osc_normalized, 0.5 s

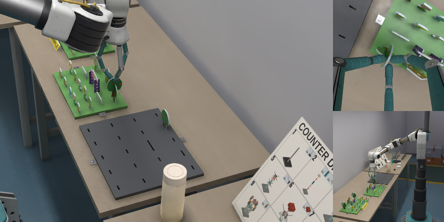R 568 -58 95, -3 3 -100, 14 99 3, 9, tips 0 -13 198, 8 5 199, -8 6 199. Base. Camera -99 -1442 1124, 43 67 -60, 86 -50 5

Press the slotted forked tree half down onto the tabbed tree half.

[0.013, 0.054, 0.084, 0.000, 0.000, 0.000, 0.79, 0.000, 0.003, 0.007, 0.010, 0.006, 0.006, -0.008, 0.001, 0.000, 0.000, 0.000, 0.000]
